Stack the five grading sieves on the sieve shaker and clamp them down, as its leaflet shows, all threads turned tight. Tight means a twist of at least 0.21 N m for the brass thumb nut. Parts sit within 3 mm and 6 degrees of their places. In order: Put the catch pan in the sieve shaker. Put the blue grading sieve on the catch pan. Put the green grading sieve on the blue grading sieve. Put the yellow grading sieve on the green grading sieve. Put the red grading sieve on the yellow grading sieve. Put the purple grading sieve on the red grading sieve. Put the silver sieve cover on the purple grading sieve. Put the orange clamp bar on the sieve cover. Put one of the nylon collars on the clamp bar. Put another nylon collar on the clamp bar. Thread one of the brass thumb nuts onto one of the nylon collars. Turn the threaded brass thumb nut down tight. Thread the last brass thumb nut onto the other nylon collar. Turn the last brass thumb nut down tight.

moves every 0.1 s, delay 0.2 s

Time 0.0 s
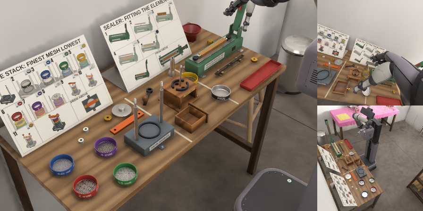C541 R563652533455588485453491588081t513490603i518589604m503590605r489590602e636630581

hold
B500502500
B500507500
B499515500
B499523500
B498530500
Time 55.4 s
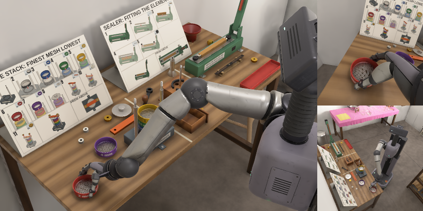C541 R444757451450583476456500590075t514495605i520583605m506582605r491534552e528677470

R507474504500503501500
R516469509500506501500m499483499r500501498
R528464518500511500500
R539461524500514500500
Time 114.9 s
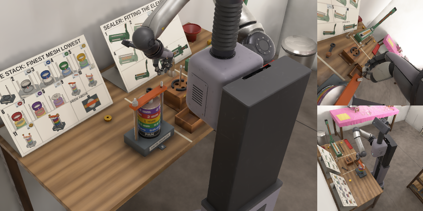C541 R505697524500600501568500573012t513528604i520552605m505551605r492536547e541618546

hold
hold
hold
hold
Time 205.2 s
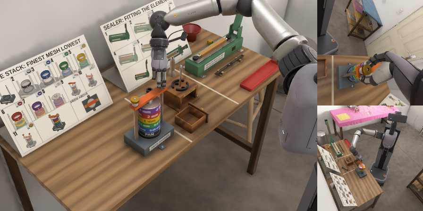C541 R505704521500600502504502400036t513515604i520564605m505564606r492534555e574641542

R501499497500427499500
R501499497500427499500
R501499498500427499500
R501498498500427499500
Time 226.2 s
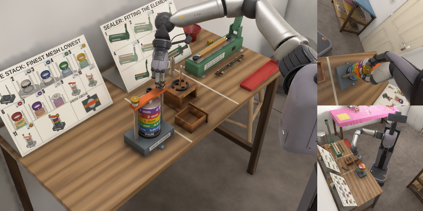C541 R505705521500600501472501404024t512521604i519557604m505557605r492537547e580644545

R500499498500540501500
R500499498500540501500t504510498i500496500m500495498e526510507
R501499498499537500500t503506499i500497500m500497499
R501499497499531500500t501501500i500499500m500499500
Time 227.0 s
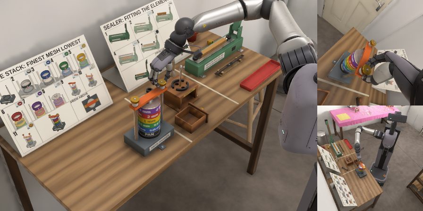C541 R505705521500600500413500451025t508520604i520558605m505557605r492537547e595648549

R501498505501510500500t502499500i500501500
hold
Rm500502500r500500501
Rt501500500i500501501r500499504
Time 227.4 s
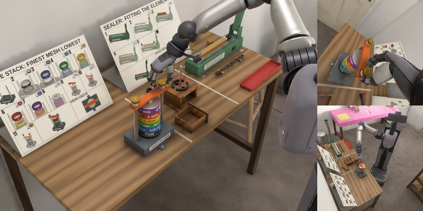C541 R505705519500600500406500465033t510515604i520561605m505562605r492537547e591629542

Ri500502501r500497505
Rt501500500r500498506
R500499498501493500500t501500500i500501500e502511506
R500499498501482500500r500500503e504526513
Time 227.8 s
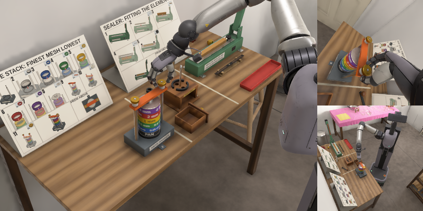C541 R505705521500600500406500467035t511515604i520562605m505564605r492535550e591627541

R500499499500469500500
R500499499500458500500t501502500i500498500m500497500
R500499500499456500500t501505500i500495500m500495500
R500499500499459501500m500495500
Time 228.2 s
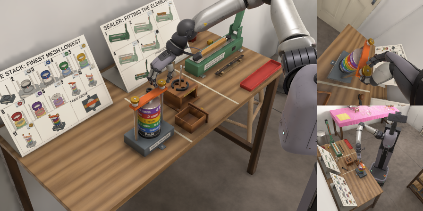C541 R505705520500600501411501454035t512515604i520563605m505564605r492534555e592633544

R500499499499470501500t500504500i500495500m500495500
Rt500498500i500495500m500495500
Ri500495500m500495500
Rt499500500i500499500m500499500
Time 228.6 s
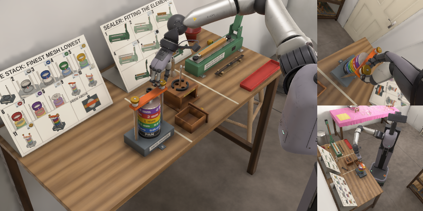C541 R505705521501600500435501424028t513519604i520559605m505559605r492534555e588642547

R501499499t500511498i499496499m500496498
Rt501521495i499492497m500492496r500500498
R501499499500502500500t503529490i498486495m499487494
R500499498500506500500t503527491r500500498
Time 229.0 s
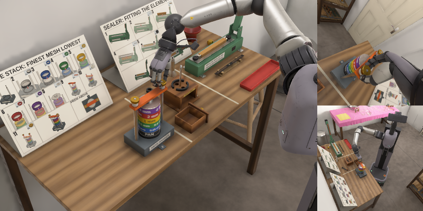C541 R504705520500600500444500417025t513518604i520556605m505555605r492534555e586642546

R500498498500511500500i498486495m499487494r500500498
R500498499500515500500t503527490r500500498
R500499499500517500500m500487495r500500498
R500499499500518500500
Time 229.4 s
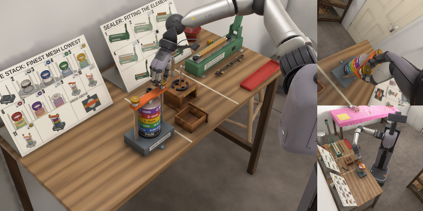C541 R505705520500600500440500420022t512520604i520555605m504554605r492534553e587642547

R500499499500518500500t506527490r500500498
R500499499500519500500
R500499499500519500500
R500499499500519500500m500486494r500501498
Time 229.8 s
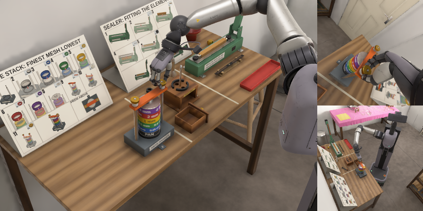C541 R505705520500600500427500432021t510521604i520554605m505555605r492534551e591642547

R500499499500519500500e503479493
R500499499500519500500
R500499499501519500500t509527490r500501499e495462483
R500498499501519500500e490456477
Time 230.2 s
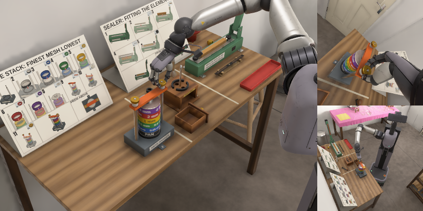C541 R505705520500600500415500448022t509521604i520554605m505555605r492535548e592638546

R500498499500517500500e488456474
R501498499500515500500
R501499499500511501500t512528490
hold
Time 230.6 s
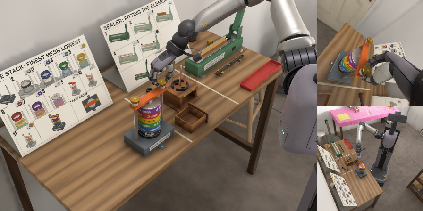C541 R504705520500600500406500465021t508520604i520554605m506555605r492536547e590626540

hold
hold
Rt513528489m499485493
hold
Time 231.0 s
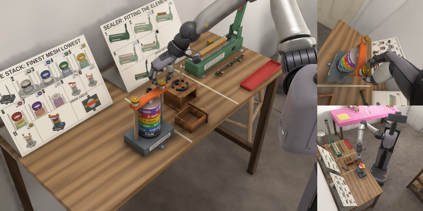C541 R504705520499600500404499473022t509521604i520554605m506555605r492536547e588620536

Rt511524492i498489496m499487494
Rt505511498i499495499m499495498
Rt499500500i500501500m499500500
Rt499498500i500502500m500502500
Rt500497500i500503500m500503500
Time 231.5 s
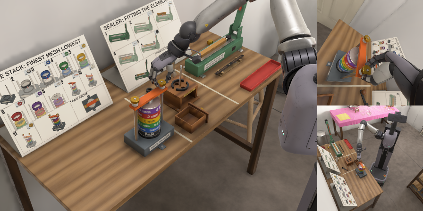C541 R504705521499600500404499474022t509520604i521555605m506556605r492536547e588620536

Rt501496500i500504500m500503500
Rt503495500i500506500m500507500r500499503
Rt503497500m500505500r500499504
Rt503499500i499503500r500499505
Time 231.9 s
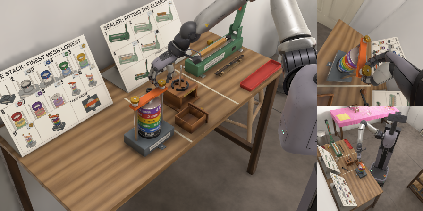C541 R505705520499600500403499474029t508517604i521558605m506559606r492536547e588620536

R500499499i499502500r500499505
R500499499500499500500
R500499499500493499500t501501500e504511509
R500499499500485499500r500500501
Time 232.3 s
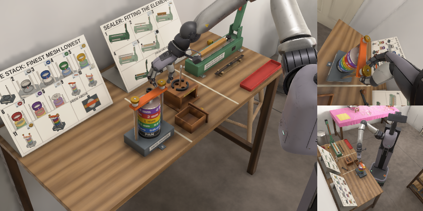C541 R505705520499600500403499474037t512514604i520563605m506564606r492534553e588619536

R500500498500473499500
R500500499500464500500t500502500i500498500m499497499r500500501
R500499500500462500500t500505500i500496500m499494499
R500499501500465501500i500496500m499495500
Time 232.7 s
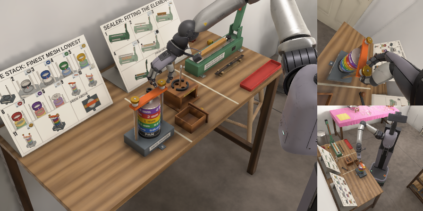C541 R505705520500600500407500462036t512515604i520564605m506564606r492534555e590625540

R501498500500474501500t500504500i500496500m500496500
Rt500498500i500496500m500496500
Rt500498500i500496500m500495500
Ri500496500m500495500
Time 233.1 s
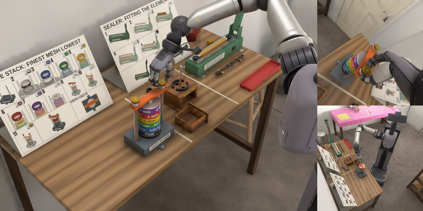C541 R505705520500600500428500431028t513518604i520559605m505558605r492534556e590639546

Ri500496500m500501500
Ri500496500
R501500500500503500500t501509499i500497499m500495498r500500499
R500500500500506500500t501519496i499493498m500490497r500500497
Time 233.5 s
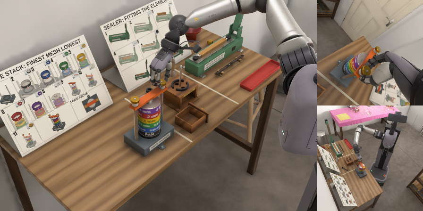C541 R504705520500600500432500427027t513516604i520555605m505556606r492534556e589640546

R500500499500511500500
R500499499500515500500t501518495i498491497m499490496
R500499499500517500500t501519495i498490497m499489496r500500498
R500499500500518500500t502518495i499492497r500500498
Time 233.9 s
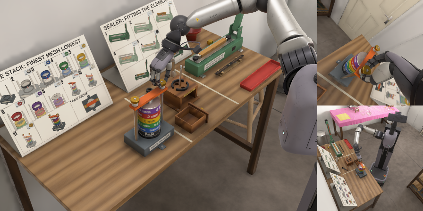C541 R505705520500600500427500432023t512519604i520554605m506555605r492534553e590640546

R500499500500519500500t504521494i499491497m500488495r500500498
R500499500500519500500t505523492i498490496m500486494r500500498
R500499499500519500500t506526491i498489496m499485493r500500498
R500499499500519500500r500500498e493463480
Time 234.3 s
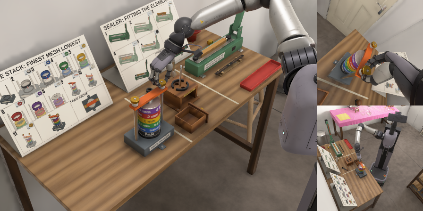C541 R505705520500600500415500447022t510520604i521554605m505555605r492534551e591636545

R500499499500519500500t508525491r500501498
R500499500500520500500e484455468
R500499500500518500500
R500499500501516500500t511525491i497489496r500501499
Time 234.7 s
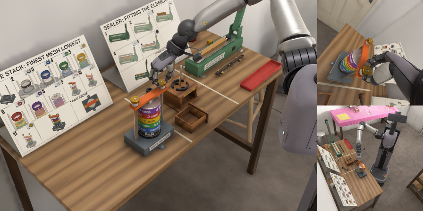C541 R505705520500600500407500464021t507521604i521553604m504555605r492535548e590626540

R500499500501511500500
hold
R500499500500504500500t513525491
hold
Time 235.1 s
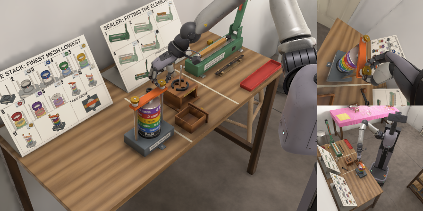C541 R505705520500600500402500479021t507521604i521553604m504555605r492536547e585616532

hold
R500499500
Rt511522493i497490497m501487495
Rt505509498i499496499m501494498
Rt500499500i500501500m499500500
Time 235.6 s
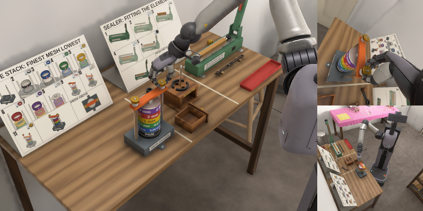C541 R505705520500600500402500480021t509520604i521553605m505555605r492536547e585614530

Rt500498500i500501500m499502500
Rt500498500i500503500m499503500
Rt500497500i500503500m500504500
Rt502495500i500507500m500506500r500499503
Rt503497500i499506500m501505500r500499504
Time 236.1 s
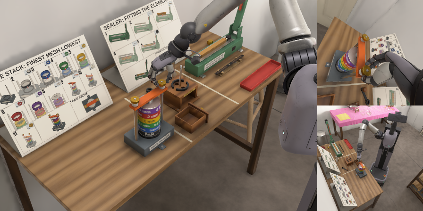C541 R504705521500600500402500481027t509518604i521557605m504558605r492536547e585614530

Rr500499504
Rr500499505
R500499499500499500500t501501501m501500500r500499504
R500500499500493500500
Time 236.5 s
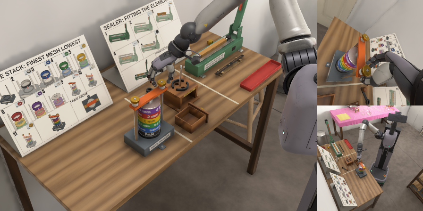C541 R505705521500600500402500481036t511514604i520563605m505563606r492535551e585614530

R500499499500484500500r500500502
R500500499500473500500t501500500e518544537
R500499499500464500500t501503500i500498501m500497500
R501499499500462500500t501506500i500496501m500494500
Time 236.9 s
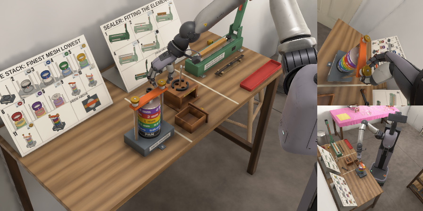C541 R504705520500600500404500472036t512515605i520563605m505563606r492534555e586617533

R501499500500465501500i500495500
R501499500500474501500t500501500i500493500m500494500
Ri500493500m500494500
Ri500494500m500499500
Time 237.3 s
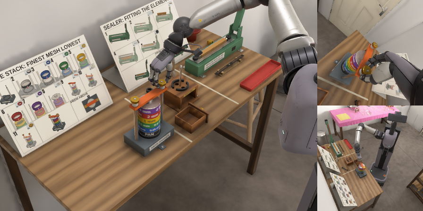C541 R505705520500600500421500439027t513519605i520559606m505558606r492534556e590633544

Rt500506499i499497499m500498499
Rt501518496i499493498m500494497r500500498
Rt501524493i498490496m499490496
R500499499500503500500t501522493r500500497
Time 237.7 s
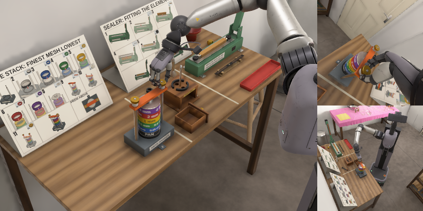C541 R505705520500600500427500432025t513518605i520555606m505556606r492534556e589637545

R500499499500506500500i498488496m500489496
R499499499500511500500r500500498
R499499499500515500500r500500498
R500499499500517500500r500500498
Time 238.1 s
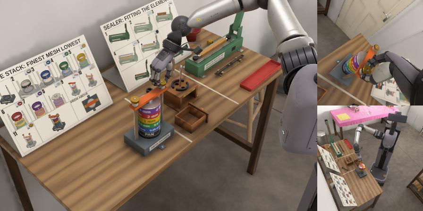C541 R505705520500600500425500434022t514521604i520555605m505556605r492534552e590636545

R500499499500518500500i498490497r500500498
R500499500500519500500r500500498
R500499500500519500500t504524493i498489497m499487495r500500498
R500499500500519500500t506527491i498488496m498486494r500501498
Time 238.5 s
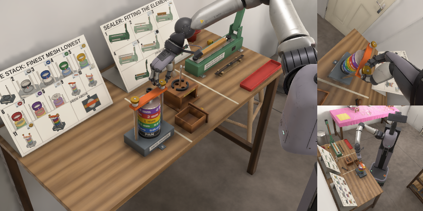C541 R505705520500600500414500448022t511520604i520554605m506556606r492534550e590632543

R500499500500519500500t508529489i498487495m498484493
R499499500500520500500e485464470
R499499501500520500500r499501499
R499499500501518500500t510529490
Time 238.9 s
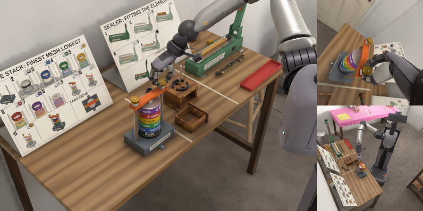C541 R505705520500600500406500466021t509521604i521553605m505556606r492535548e589623538

R500499500501516500500
hold
R500499500500507500500t513529489
hold
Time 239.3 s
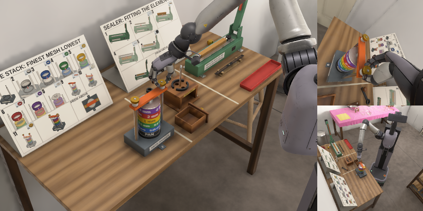C541 R505705520500600500401500484020t507521604i522552605m505556606r491536547e584613529

R500499500500502500500
Rt515529488i496487495
hold
Rt512525491i496488496m499486494
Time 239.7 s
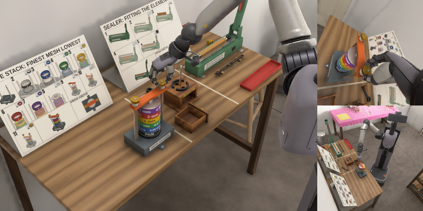C541 R505705520500600500401500487020t507521604i522552605m505556606r491536547e583611526

Rt506511498i498495499m500494498
Rt499500500i501500500m500501500
Rt499498500i501501500m500502500
Rt500497500i500503500m500503500
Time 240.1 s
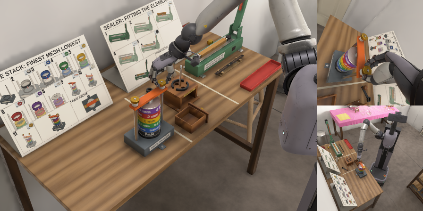C541 R505705520500600500401500487022t508520604i521553605m505557606r491536547e583611526

Rt500497500i500504500m500504500
Rt503493500i499510500m500507500r500499503
Rt504495500i498509499r500499504
Rt504497500i498506500r500499504
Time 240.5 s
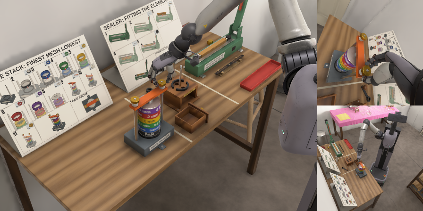C541 R505705521500600500401500488029t507517604i522557605m505561606r491536547e582611526

Rt503500500m500501499r501499505
hold
Rt501501500r500500503
Rr500500502
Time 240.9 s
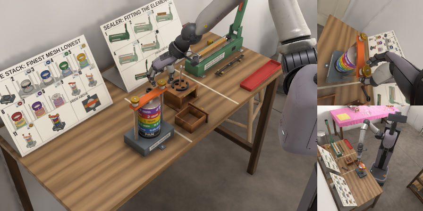C541 R505705520500600500401500488039t512513604i520565605m505565605r492534553e582611526

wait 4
R500500499
hold
R500500498
hold
hold
hold
R500495499500494500500
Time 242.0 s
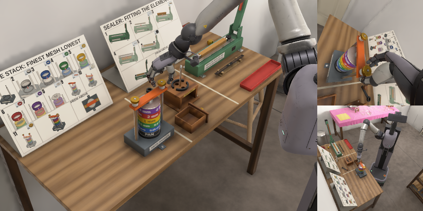C541 R505705520500600500401500488039t512514604i520565605m505565605r492534556e582611526

R500492499500488500500
R500487500500482500500
R501486500500478500500
R501484500500476500500
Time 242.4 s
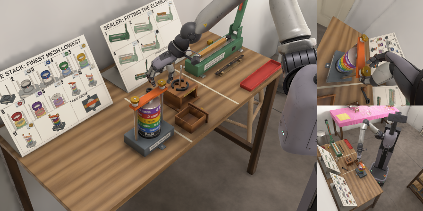C541 R504704520500600500402500481038t512514604i520565605m505565605r492534556e584612528

R502484498500474500500
R505483498500471500500
R509482498500467500500
R513480498500462500500e510542522
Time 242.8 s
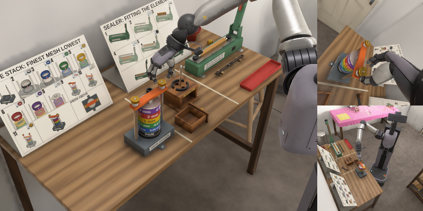C541 R505700520500600500408500460038t512514604i520565605m505565605r492534556e591622538

R517480498500459500500e505543519
R519480498500457500500e499540515
R520480498500457500500e494530509
R520480498500457500500e489515503
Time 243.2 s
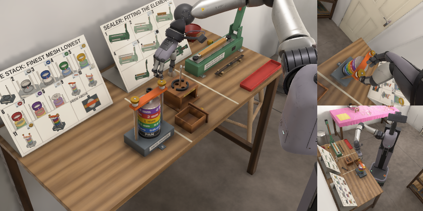C541 R509694519500600500434500425038t512514604i520565605m505565605r492534556e594634545

R520479498500457500500e485501498
R519480498500458499500e484492495
R518481497500460499500
R514484497500467499500
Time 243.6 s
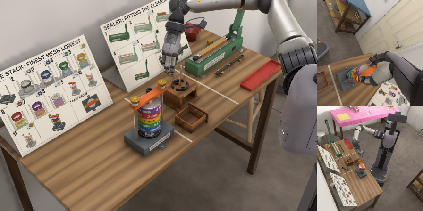C541 R515688519500600500473500404038t512514604i520565605m505565605r492534556e592641547

R511488497500475500500
R507493498500484500500
R504496499500492500500
hold
